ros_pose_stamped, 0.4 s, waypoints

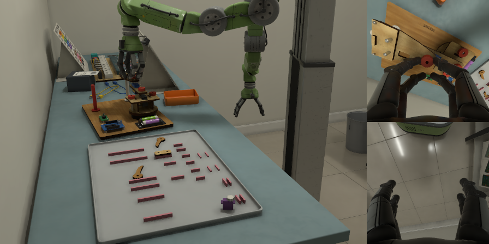R 71 -459 598, 0 0 -100, 99 13 0, 126, tips 18 -74 147, 18 74 147, -18 74 147, -18 -74 147. L 578 147 973, 6 7 -100, -77 64 0, 20, tips 19 15 147, 18 -20 147, -18 -11 145, -18 13 145. Base. Camera 270 1523 1314, 8 -93 -36, -100 -7 -3
right_pose: {position: {x: 0.0707, y: -0.4587, z: 0.5981}, orientation: {x: -0.659, y: -0.752, z: -0.001, w: 0.001}}
right_gripper: {position: 0.1261}
right_thumb: {thumb_x: 0.0184, thumb_y: -0.0739, thumb_z: 0.1467}
right_index: {index_x: 0.0184, index_y: 0.0737, index_z: 0.1467}
right_middle: {middle_x: -0.0184, middle_y: 0.0737, middle_z: 0.1467}
right_ring: {ring_x: -0.0184, ring_y: -0.0737, ring_z: 0.1467}
left_pose: {position: {x: 0.5777, y: 0.1474, z: 0.9735}, orientation: {x: -0.426, y: 0.903, z: 0.020, w: 0.042}}
left_gripper: {position: 0.0196}
left_thumb: {thumb_x: 0.0188, thumb_y: 0.0154, thumb_z: 0.1471}
left_index: {index_x: 0.0184, index_y: -0.0202, index_z: 0.1468}
left_middle: {middle_x: -0.0184, middle_y: -0.0107, middle_z: 0.1450}
left_ring: {ring_x: -0.0184, ring_y: 0.0129, ring_z: 0.1451}
base: {forward: 0.0000, left: 0.0000, turn_left: 0.000}

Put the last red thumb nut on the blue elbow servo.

right_pose: {position: {x: 0.0709, y: -0.4584, z: 0.5980}, orientation: {x: -0.659, y: -0.752, z: -0.001, w: 0.001}}
right_thumb: {thumb_x: 0.0184, thumb_y: -0.0738, thumb_z: 0.1467}
right_index: {index_x: 0.0184, index_y: 0.0736, index_z: 0.1467}
right_middle: {middle_x: -0.0184, middle_y: 0.0736, middle_z: 0.1467}
right_ring: {ring_x: -0.0184, ring_y: -0.0736, ring_z: 0.1467}
left_pose: {position: {x: 0.5843, y: 0.1355, z: 0.9721}, orientation: {x: 0.043, y: 0.998, z: -0.003, w: 0.049}}
left_gripper: {position: 0.0046}
left_thumb: {thumb_x: 0.0188, thumb_y: 0.0083, thumb_z: 0.1444}
left_index: {index_x: 0.0184, index_y: -0.0084, index_z: 0.1431}
left_middle: {middle_x: -0.0184, middle_y: -0.0069, middle_z: 0.1436}
left_ring: {ring_x: -0.0184, ring_y: 0.0093, ring_z: 0.1438}
base: {forward: 0.0000, left: -0.0001, turn_left: 0.000}
